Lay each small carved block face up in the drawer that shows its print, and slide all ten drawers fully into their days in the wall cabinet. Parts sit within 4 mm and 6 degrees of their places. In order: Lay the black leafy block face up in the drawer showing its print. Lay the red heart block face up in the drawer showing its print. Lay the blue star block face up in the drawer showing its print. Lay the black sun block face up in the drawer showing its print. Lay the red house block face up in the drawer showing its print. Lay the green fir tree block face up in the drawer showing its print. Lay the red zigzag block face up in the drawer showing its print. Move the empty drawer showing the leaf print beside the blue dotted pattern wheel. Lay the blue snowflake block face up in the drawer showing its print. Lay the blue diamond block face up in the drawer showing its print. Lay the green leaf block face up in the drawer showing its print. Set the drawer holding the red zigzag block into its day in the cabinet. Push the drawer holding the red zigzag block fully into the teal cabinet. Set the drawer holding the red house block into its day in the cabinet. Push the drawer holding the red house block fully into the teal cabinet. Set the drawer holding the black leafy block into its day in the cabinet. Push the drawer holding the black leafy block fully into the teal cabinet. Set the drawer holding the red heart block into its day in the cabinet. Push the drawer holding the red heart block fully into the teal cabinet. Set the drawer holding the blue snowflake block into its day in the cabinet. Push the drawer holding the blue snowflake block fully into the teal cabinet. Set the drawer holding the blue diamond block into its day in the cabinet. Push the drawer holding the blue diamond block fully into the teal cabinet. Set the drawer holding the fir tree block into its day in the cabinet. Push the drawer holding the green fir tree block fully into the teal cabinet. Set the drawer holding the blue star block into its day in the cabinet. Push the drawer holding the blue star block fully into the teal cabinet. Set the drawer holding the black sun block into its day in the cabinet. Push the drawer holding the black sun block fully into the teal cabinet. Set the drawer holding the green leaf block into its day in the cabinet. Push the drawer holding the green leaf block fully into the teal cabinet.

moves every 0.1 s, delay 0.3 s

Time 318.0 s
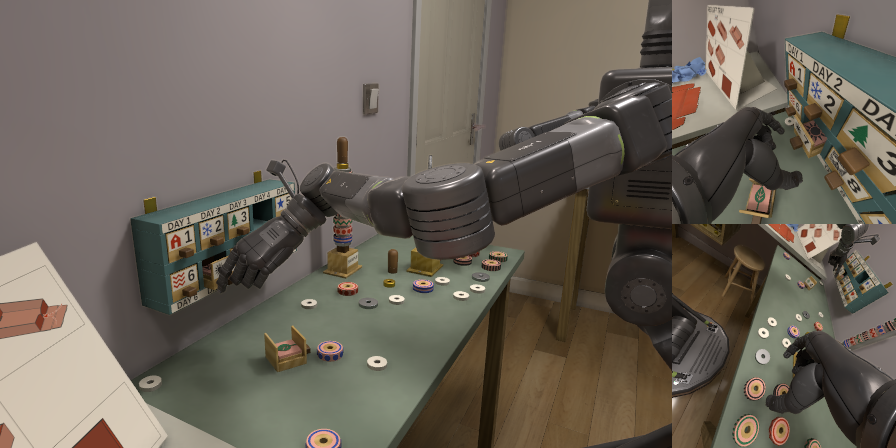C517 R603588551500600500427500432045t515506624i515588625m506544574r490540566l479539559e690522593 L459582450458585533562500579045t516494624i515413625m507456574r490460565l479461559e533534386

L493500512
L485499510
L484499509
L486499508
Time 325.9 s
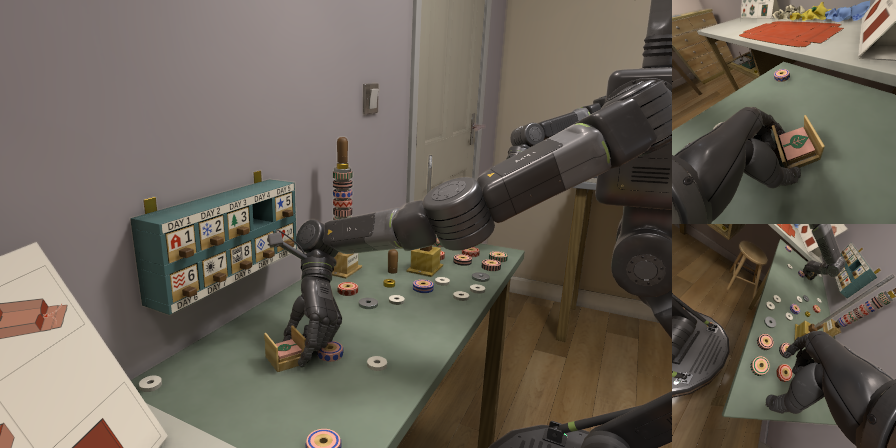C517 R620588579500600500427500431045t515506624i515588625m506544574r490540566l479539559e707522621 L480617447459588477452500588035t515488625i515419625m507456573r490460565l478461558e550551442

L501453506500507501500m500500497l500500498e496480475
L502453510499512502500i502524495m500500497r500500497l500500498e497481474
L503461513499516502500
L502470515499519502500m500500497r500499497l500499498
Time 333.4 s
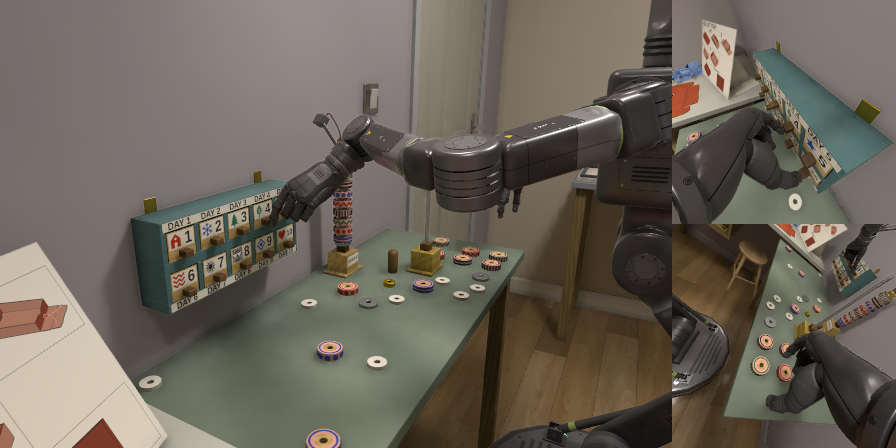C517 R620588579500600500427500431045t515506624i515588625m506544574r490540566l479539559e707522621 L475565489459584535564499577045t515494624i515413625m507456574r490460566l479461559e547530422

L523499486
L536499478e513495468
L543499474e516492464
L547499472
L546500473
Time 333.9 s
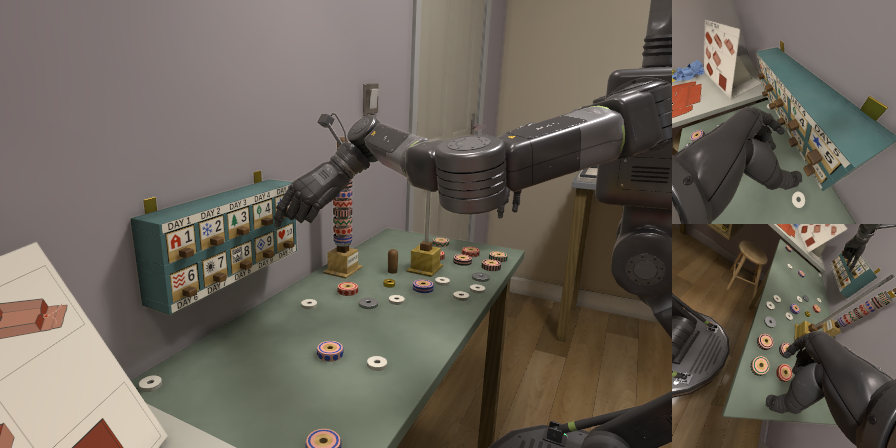C517 R620588579500600500427500431045t515506624i515588625m506544574r490540566l479539559e707522621 L480565486459584535564499577045t515494624i515413625m507456574r490460566l479461559e549529415

L536500479
L523500486
L511500493
hold
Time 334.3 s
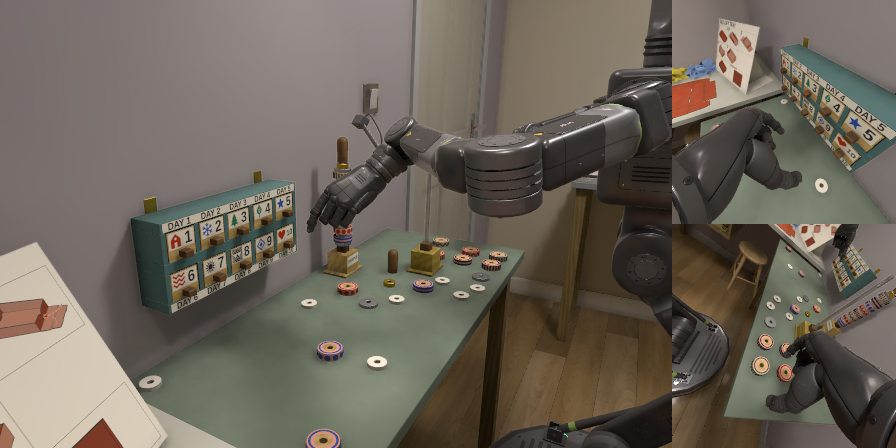C517 R620588579500600500427500431045t515506624i515588625m506544574r490540566l479539559e707522621 L498565475458584535564500577045t515494624i515413625m507456574r490460566l479461559e557526402

hold
hold
hold
hold
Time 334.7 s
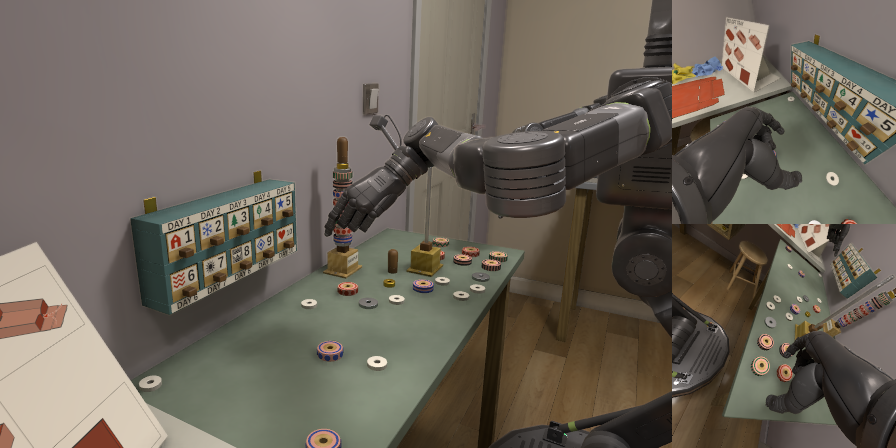C517 R620588579500600500427500431045t515506624i515588625m506544574r490540566l479539559e707522621 L502565472459584535564499577045t515494624i515413625m507456574r490460566l479461559e558526399

L500499501
hold
hold
hold
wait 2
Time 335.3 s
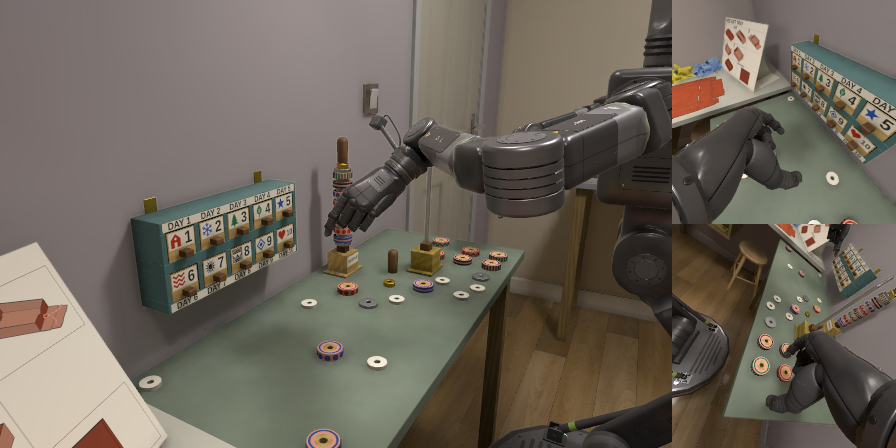C517 R620588579500600500427500431045t515506624i515588625m506544574r490540566l479539559e707522621 L502565472459584535564499577045t515494624i515413625m507456574r490460566l479461559e558526400

hold
hold
hold
hold
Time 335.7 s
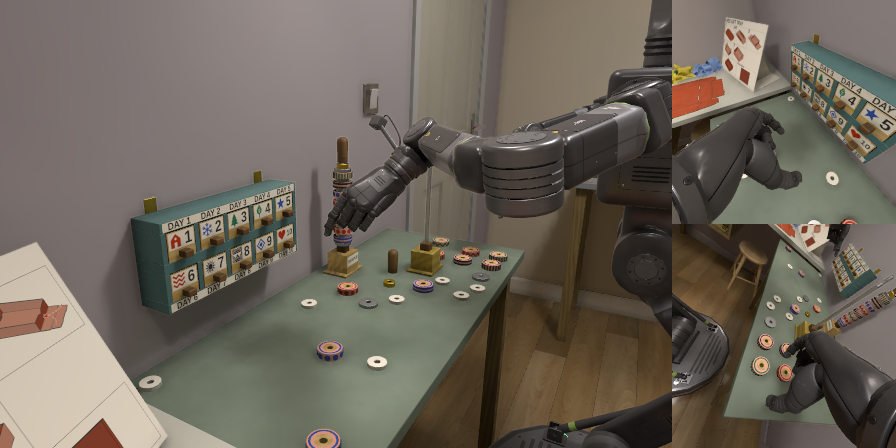C517 R620588579500600500427500431045t515506624i515588625m506544574r490540566l479539559e707522621 L502565472459584535564499577045t515494624i515413625m507456574r490460566l479461560e558526400

hold
hold
hold
hold
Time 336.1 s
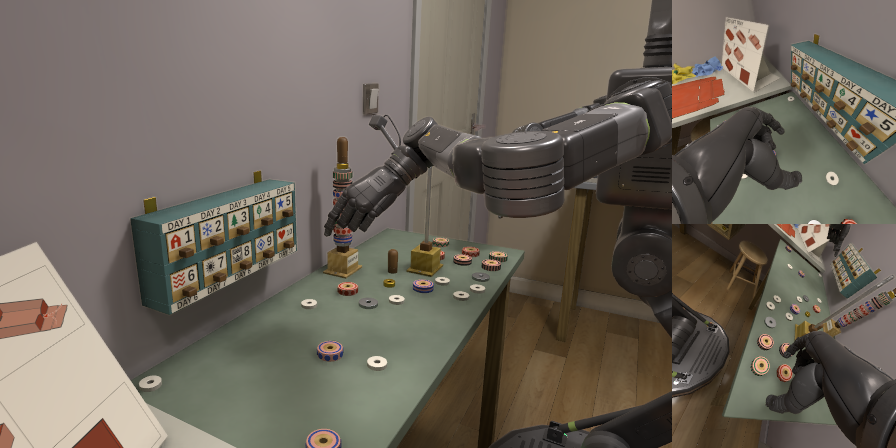C517 R620588579500600500427500431045t515506624i515588625m506544574r490540566l479539559e707522621 L502565472459584535564499577045t515494624i515413625m507456574r490460566l479461560e558526400

done
